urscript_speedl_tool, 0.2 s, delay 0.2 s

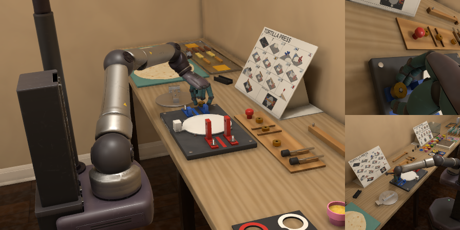R 73 637 1626, 0 100 -1, 88 0 -47, 32, tips 14 23 124, 24 70 125, 6 70 125, -10 40 62, -21 40 56. Base. Camera 682, -3 39 92, 100 7 0

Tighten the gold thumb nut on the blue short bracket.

speedl(in_tool([0.000, 0.000, 0.000, 0.00, 0.00, 0.00]), a=5)
rq_move(169)
set_thumb([-0.005, -0.001, 0.000])
set_index([0.000, 0.000, 0.000])
set_middle([0.000, 0.000, 0.000])
set_ring([0.000, 0.001, 0.007])
set_little([0.003, -0.005, 0.010])
set_base([0.000, 0.000, 0.00])
